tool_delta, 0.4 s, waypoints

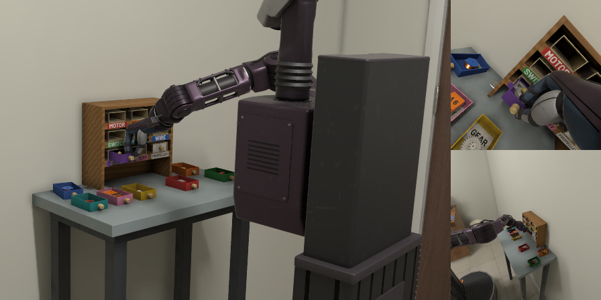R -215 354 1599, -17 98 12, -80 -21 56, 0, tips 13 35 105, 20 45 105, 7 43 105, -8 35 47, -18 35 43. Base. Camera 1297, 1 20 98, 100 -5 0

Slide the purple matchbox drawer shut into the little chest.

R499506501500500500500t501515494i498493498m498491495r500500500l501499501 B500500500
